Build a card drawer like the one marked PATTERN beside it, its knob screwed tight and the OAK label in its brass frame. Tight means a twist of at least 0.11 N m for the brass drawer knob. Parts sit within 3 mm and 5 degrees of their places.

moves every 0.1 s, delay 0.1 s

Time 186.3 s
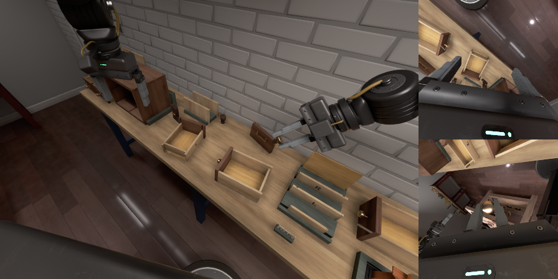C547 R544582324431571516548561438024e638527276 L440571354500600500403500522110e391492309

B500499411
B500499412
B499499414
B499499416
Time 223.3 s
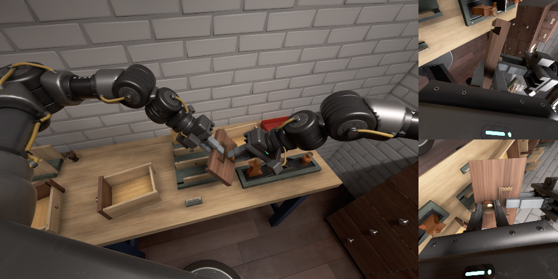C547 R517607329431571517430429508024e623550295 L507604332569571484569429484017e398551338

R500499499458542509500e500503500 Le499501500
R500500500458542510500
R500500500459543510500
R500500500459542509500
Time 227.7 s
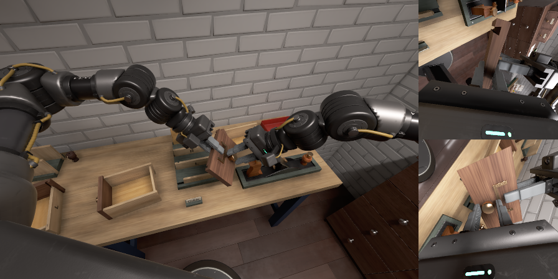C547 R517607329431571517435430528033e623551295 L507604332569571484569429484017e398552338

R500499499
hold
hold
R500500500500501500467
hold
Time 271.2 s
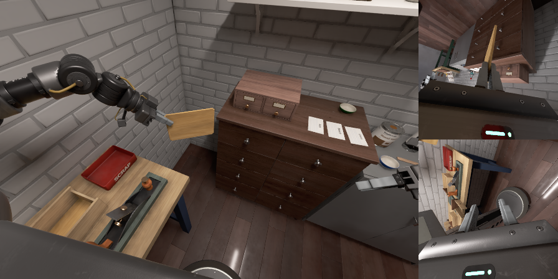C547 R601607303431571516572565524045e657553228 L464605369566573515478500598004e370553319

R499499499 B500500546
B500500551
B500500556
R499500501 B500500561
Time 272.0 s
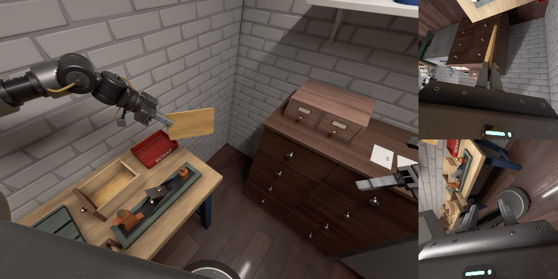C547 R601606303431571516572565524045e657553229 L464604368566573515478500598004e369551319

R499500500 B500500581
B500500583
B500500585
B500500588
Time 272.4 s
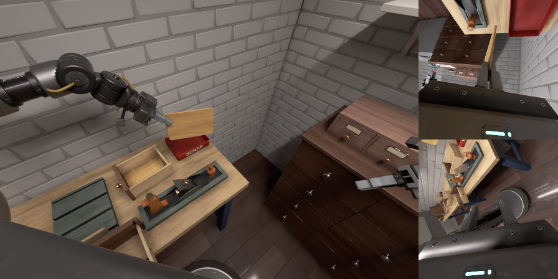C547 R601606303431571516572565524045e657553229 L464604368566573515478500598004e369551319

B500500588
L499500499 B500500590
B500500589
L500500499500499500500 B500500589
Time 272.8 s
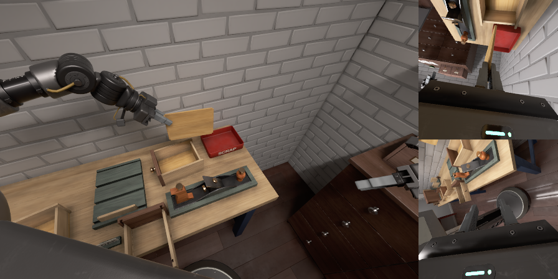C547 R601606303431571516572565524045e657553229 L464604368566573515478500598004e369551319

B500500587
B500500584
B500500581
B500500579
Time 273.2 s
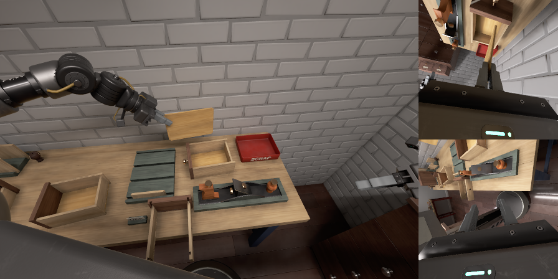C547 R601606303431571516572565524045e657553229 L464604368566573515477500597004e369551319

B500500576
L500499500 B500500571
B500500568
B500500562
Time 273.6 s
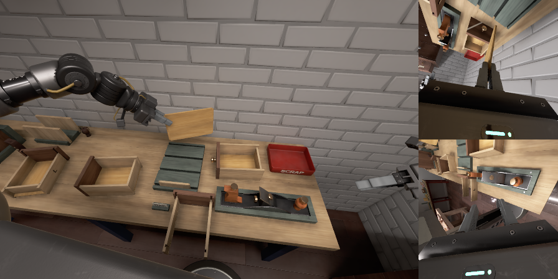C547 R601606303431571516572565524045e657553229 L464604368566573515477500597004e369551319

B500500557
B500500552
R501500499 L501499500 B500500546
B500500540
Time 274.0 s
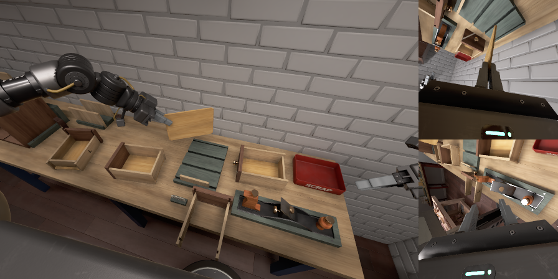C547 R601606303431571516572565524045e657553229 L464604368566573515477500597004e369551319

B500500534
L501500499 B500500527
B500500520
R501500499 L502500499500501500500 B500500513
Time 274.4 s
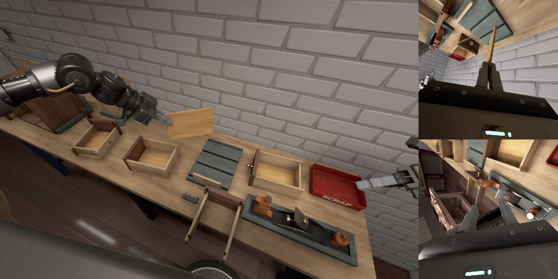C547 R601606303431571516572565524045e657553229 L464604369566573515477500597004e370551319

L502499500
R501500499
hold
hold
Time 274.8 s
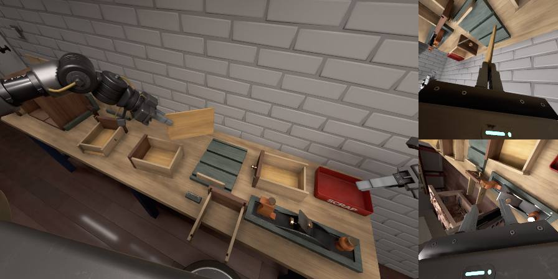C547 R601606303431571516572565524045e657553228 L464604369566573515478500598004e370551319

hold
hold
L501505486497496496500
L502510470494492493500
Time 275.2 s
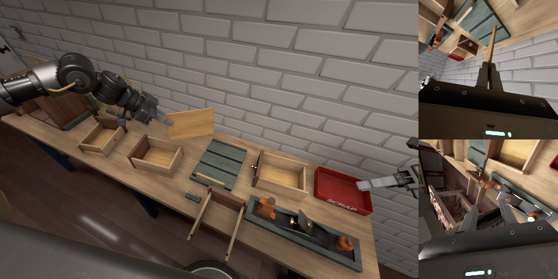C547 R601606303431571516572565524045e657553229 L464604368566573515478500597004e370551319

L503516454491489489500
L503518445490487487500
L503520440488486485500
L504520440487486485500
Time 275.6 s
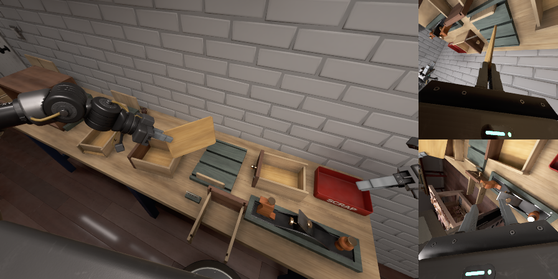C547 R601606303431571516572565524045e657553228 L465610353573566517465514593004e361558310

L507522442486486484500
L512524443484486483500
L521526449482486480500e497526487
L529528456480485478500e508539499
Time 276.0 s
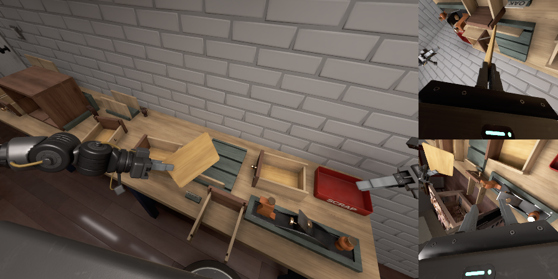C547 R601606303431571516572565524045e657553229 L469620327583552522453544576004e353565297

L538526461479486478500e519553508
L542522462480488479500
L540517455482491481500
L531512448485493484500
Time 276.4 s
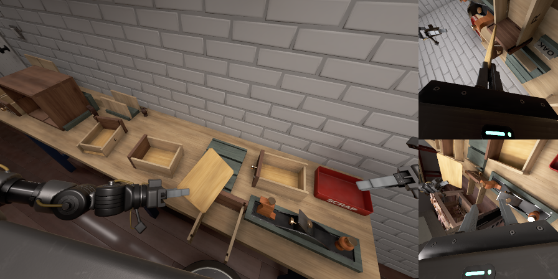C547 R601606303431571516572565523045e657552228 L484630310591533526458576550004e360584297

L521508441487494486500
L512505438489495487500
L505505436489496488500e508536457
L499507437490497489500e504526456
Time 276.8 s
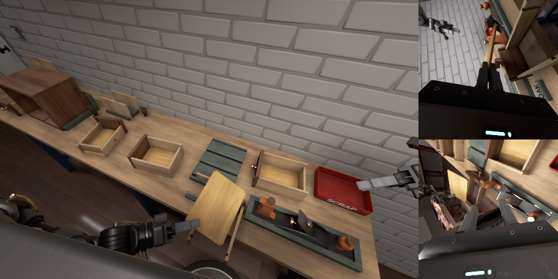C547 R601606303431571516572565524045e657553229 L491633286594520528471590532004e367607287

L492511440490498490500e499516457
L486514441490498490500e495509459
L478518444490498489500e493502465
L472521447490498489500e493498469
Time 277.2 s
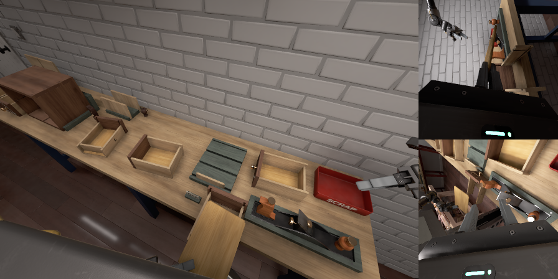C547 R601606303431571516572565524045e657553229 L487638262595511530483597517004e367614269

L468524452490499490500e494497473
L469526457490499491500e497500475
L475532466493499492500
L484536478495499494500
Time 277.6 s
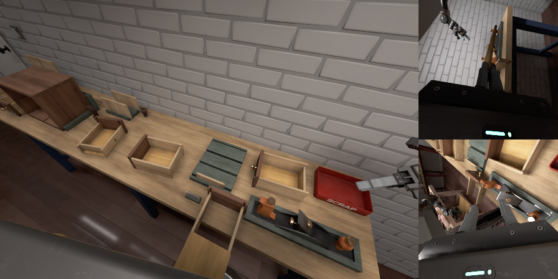C547 R601606303431571516572565524045e657553229 L474648243595502531497600503004e365614257

L492539489
L497538496
L500537500
L500536501
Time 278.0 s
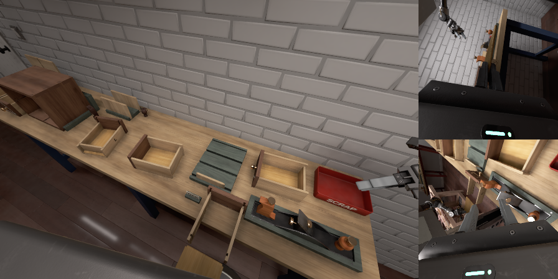C547 R601606303431571516572565524045e657553229 L471664239595499531501600500004e369619250

L501531501
L500524500e513511494
L500514500
hold
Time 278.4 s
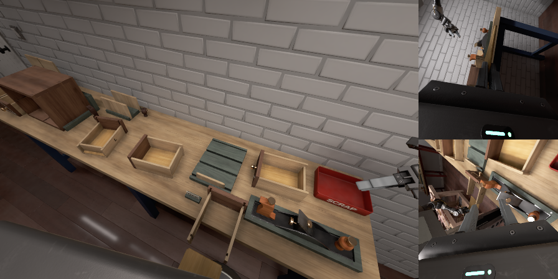C547 R601606303431571516572565524045e657553229 L471675239595500531500600500004e375624246

hold
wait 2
L501500503500501500500
L502500506501501500500
L502500507
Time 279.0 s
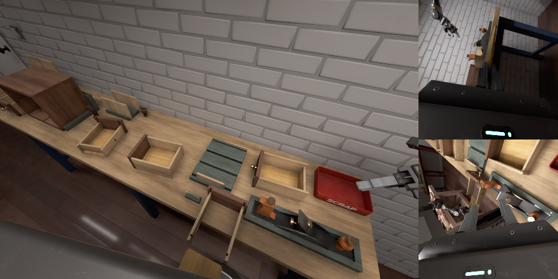C547 R601606303431571516572565524045e657553229 L471676239595500531500600500004e375625246

L502500505
L502500505
L503499506
L503499507
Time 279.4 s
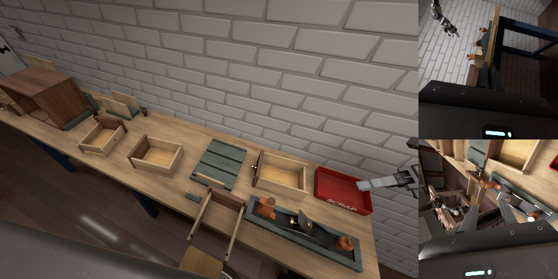C547 R601606303431571516572565524045e657553229 L472676242595500530500600501004e375625248

L503500506
L502500504
hold
hold
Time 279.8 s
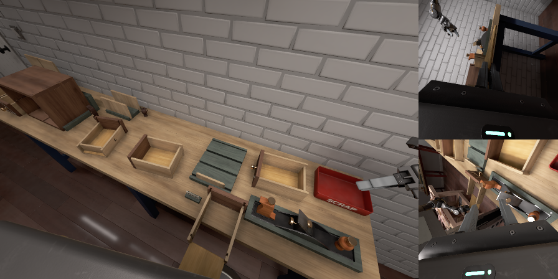C547 R601606303431571516572565524045e657553229 L473676244595500530500600501004e375625249

hold
L503499508
L507499517
L512500526
L514500531
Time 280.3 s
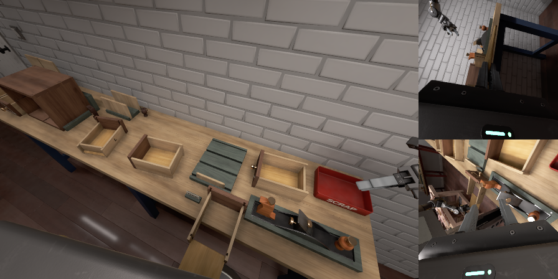C547 R601606303431571516572565524045e657553229 L474676246595500530500600501004e376625251

L515500532
L515500533e506503522
L516500534
L516499533
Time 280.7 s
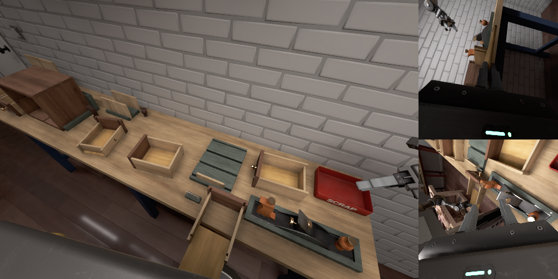C547 R601606303431571516572565524045e657553229 L481676260595500530500600501004e377626258

L515499534
L515499533
L514500531
L513500528
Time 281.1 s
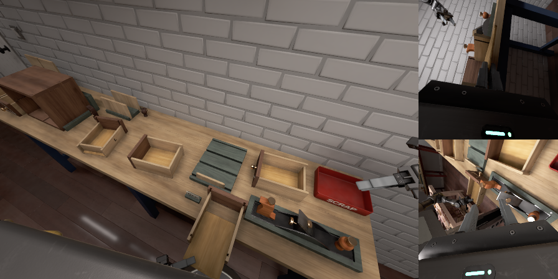C547 R601606303431571516572565524045e657553229 L487676273595500530500600501004e380627266

L510499521e507502514
L506499513
L503499506
hold
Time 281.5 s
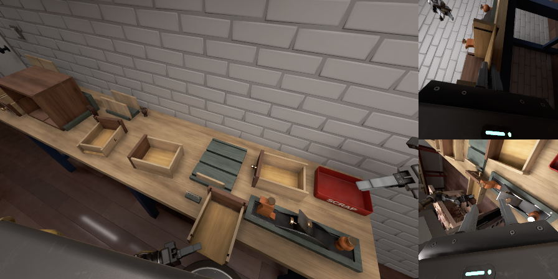C547 R601606303431571516572565524045e657553228 L491676282595500531500600501004e383628271

hold
L500500500
hold
R494504497499501501460 L500500500500500500517
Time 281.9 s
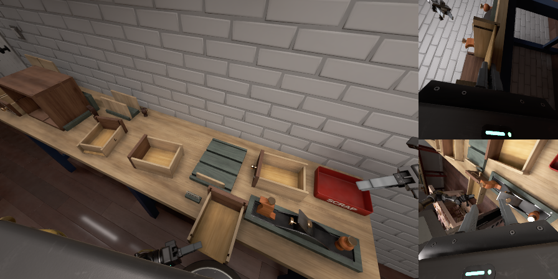C547 R601606303431571516572565524045e657553229 L492676282595500531500600501004e383628271

R483511492498504502460
R470519486496507504460
R460525481495510506460
R454529477494511507471 L497500495
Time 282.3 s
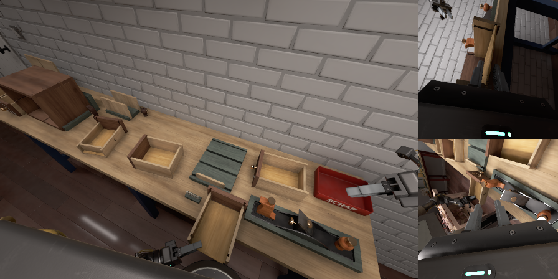C547 R595610300430569517572568518029e657554226 L492676282595500531500600500021e383628271

R452530476494512507500 L494500488
R452530477494512507500 L494499480
R451530477494512507500 L497496476
R452530477494512507500 L506493478
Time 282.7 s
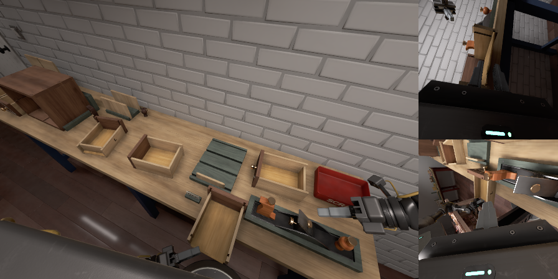C547 R576622291427564523566575501000e657559223 L490676278595500531500600500021e382628269

R452530477494512507500 L517490484
R454531478495511506500e494530515 L520490494
R456533479495510505500e492535518 L514494503
R459535479496508504500 L508498508
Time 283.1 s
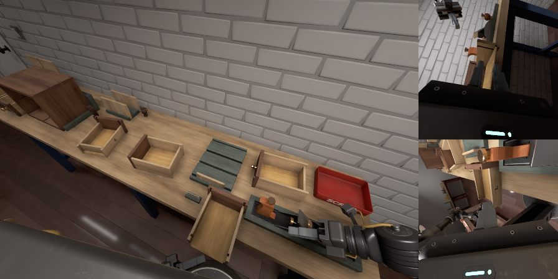C547 R555636282425559530557580484000e656570227 L495672272595500531500600501021e383630266

R462536479497505503500 L504500508
R465538480499503502500 L502500505
R468539481
R470540481
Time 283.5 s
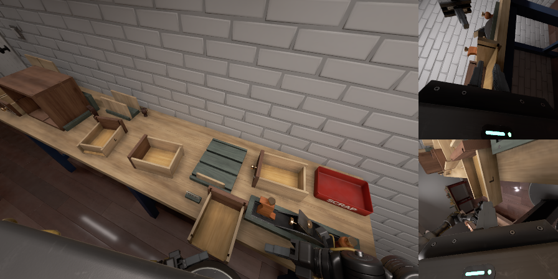C547 R540651274425557533552582477000e650587233 L497672274595500531500600501021e385630267

R471539482
R471536486
R470531493
R473523500
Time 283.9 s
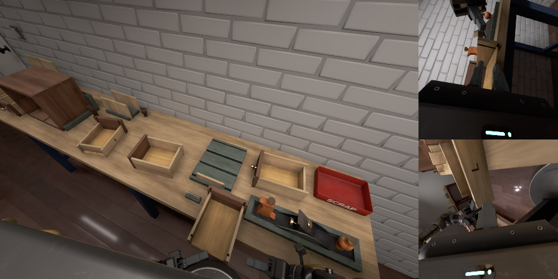C547 R529664268425557534552582477000e641605233 L497672274595500531500600501021e385630267

R478515505
R486508505e489511511
hold
hold
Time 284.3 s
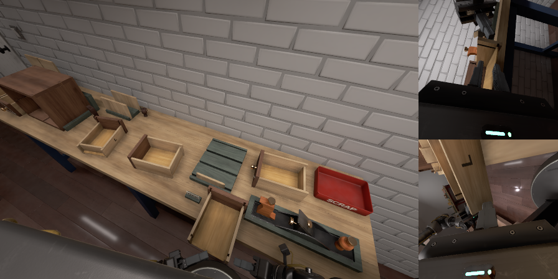C547 R520671269425557534552582477000e633614236 L497672274595500531500600501021e385630267

hold
hold
R497500501
R494500503
R492500503
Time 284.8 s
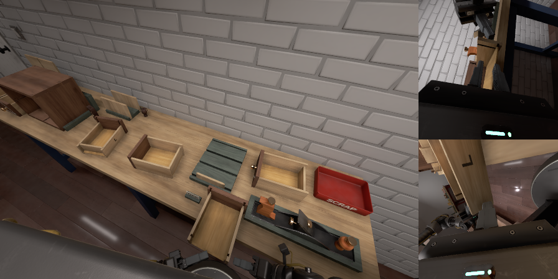C547 R519671269425557534552582477000e632614237 L497672274595500531500600501021e385630268

R494500503
R495500502
R496500502
R496500502
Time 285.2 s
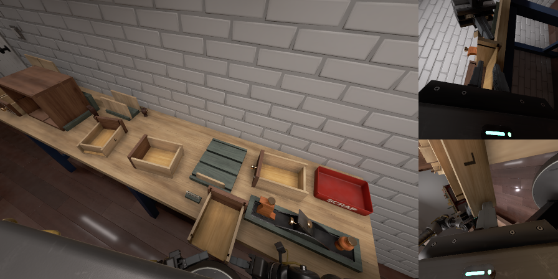C547 R517671270425557534552582477000e631616238 L497672274595500531500600501021e385630267

R497500502
hold
hold
hold
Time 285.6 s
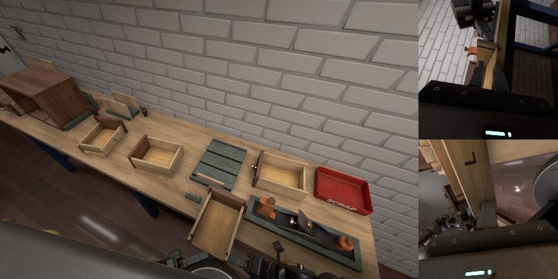C547 R516671271425557534552582477000e630617239 L497672274595500531500600501021e385630267

hold
hold
R499500501
hold
hold
R500501501
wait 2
R507498497 L496495492500500500503e497498501
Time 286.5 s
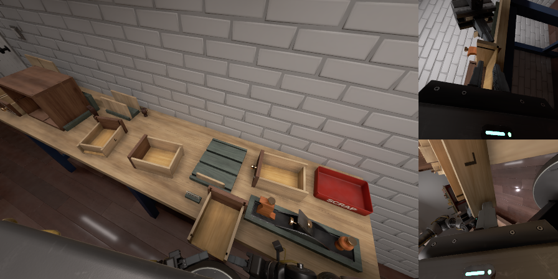C547 R516672272425557534552582477000e630617239 L497672274595500531500600501021e385630268

R515495494 L492487483
R526490492 L492470482
R532486493 L495454487
R536481499 L498443495
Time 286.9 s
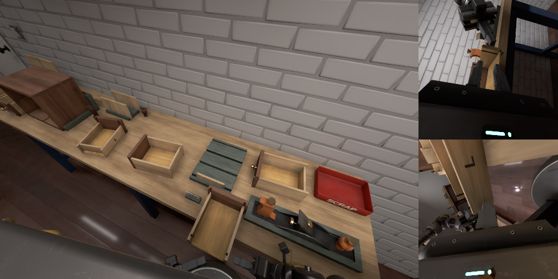C547 R521670269425557534552582477000e634613236 L495666269595500531499600500024e382628267

R536476505 L500441501501501500500e482482511
R537473509 L501445507503502503500e484482516
R538473510 L501454512506504507500e486482520
R537474509 L503475521513507515500e490482529
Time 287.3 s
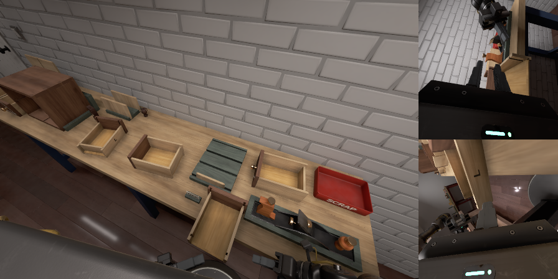C547 R534662270425557534552582477000e645598232 L495646269595501530499600501024e374621271

R536474508 L506493528519510521500e495481539
R530477507 L506505533521512525500
R524482507 L505507535521512526500
R514490504 L504508536521512527500
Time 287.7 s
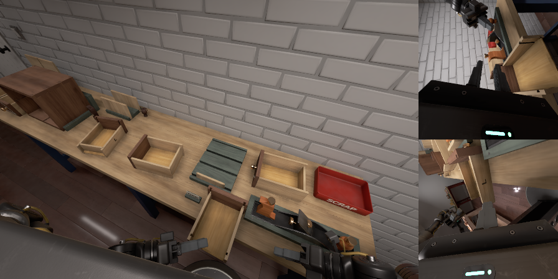C547 R550650273425557534553582477000e653581226 L497638279596521520474593526024e372613284

L504507535521512526500
R500500500 L504507535521513526500
L504507535521513527500
L501507534520514526500
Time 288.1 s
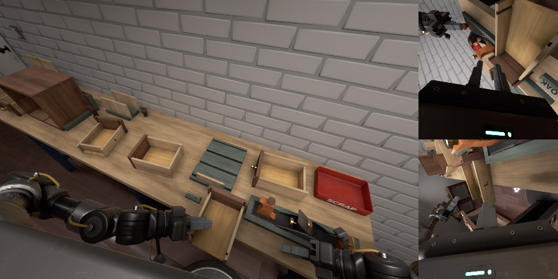C547 R554648274425557534553582477000e654577224 L499641293586549515452566557024e377604304

L499506532519517525500e546438573
L494507529516521524500e552424568
L491508527514524525500
L487508522510526524500
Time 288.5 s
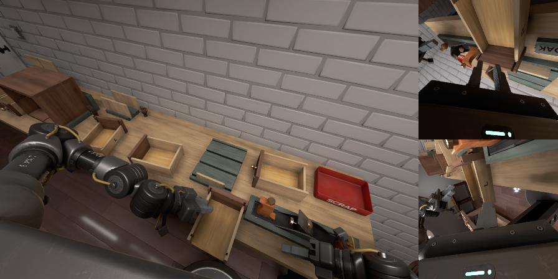C547 R554648274425557534552582477000e654578224 L499643306569571514452530583024e394583330

L484508519507527523500
L482508516505528523500
L482507515505529523500
L482506516505529522500
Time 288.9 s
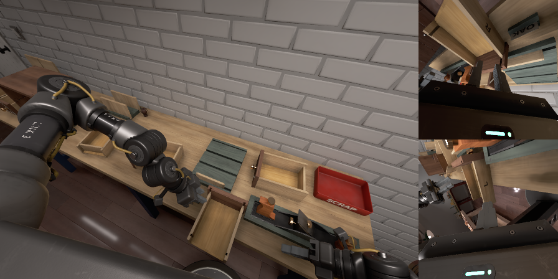C547 R554648274425557534552582477000e654578224 L493646315547588503481507598024e410559342

L483506516505529522500e544468508
L483506517505528522500
L484507517505528521500
L487518514504523517500
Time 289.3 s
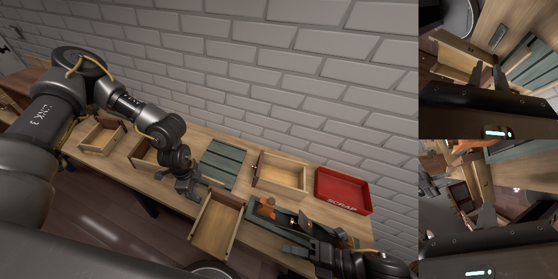C547 R554648274425557534552582477000e654578224 L486648322519598498520498598024e426546345

L491530509502515512500
Re500500500 L494533504501507506500e512532501
L497527502e501530500
L499515500e498520499
